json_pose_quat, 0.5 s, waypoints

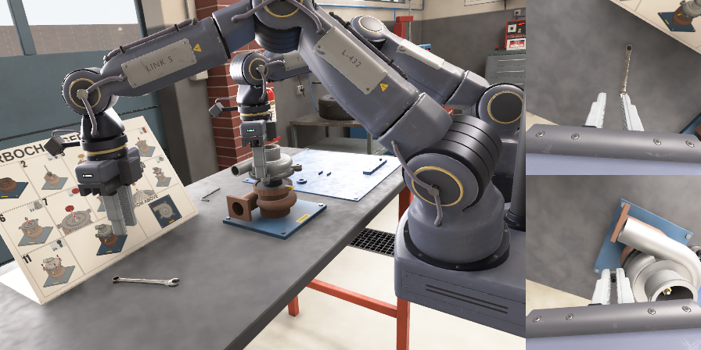R 460 163 137, 0 0 -100, 47 -88 0, 9. L 509 481 138, 0 -1 -100, 43 -90 1, 22. Base. Camera -55 775 394, 61 -73 -32, -78 -61 -10
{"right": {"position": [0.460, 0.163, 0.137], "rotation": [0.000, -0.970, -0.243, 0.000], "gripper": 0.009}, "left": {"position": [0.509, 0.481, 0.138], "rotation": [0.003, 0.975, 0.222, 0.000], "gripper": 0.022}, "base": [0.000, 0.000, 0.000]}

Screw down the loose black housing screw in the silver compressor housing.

{"right": {"position": [0.459, 0.164, 0.138], "rotation": [0.000, -0.925, -0.381, 0.000], "gripper": 0.014}, "left": {"position": [0.509, 0.480, 0.138]}}
